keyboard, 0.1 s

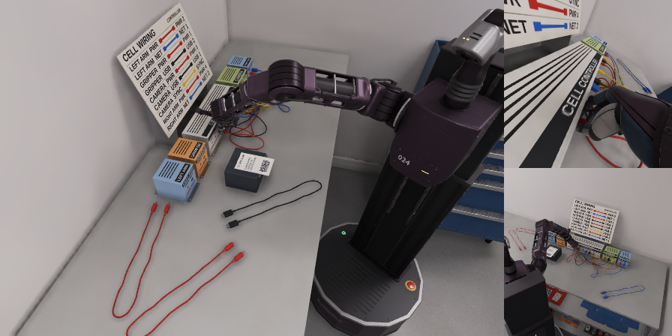R -108 778 915, -20 98 7, 35 0 94, 6, tips 14 28 105, 25 46 105, 4 48 105, -9 36 47, -18 35 43. Base. Camera 831, 0 73 68, 100 0 0

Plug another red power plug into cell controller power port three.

> r1 x6 thumb -2 -8 5 index 2 4 2 middle 0 3 2
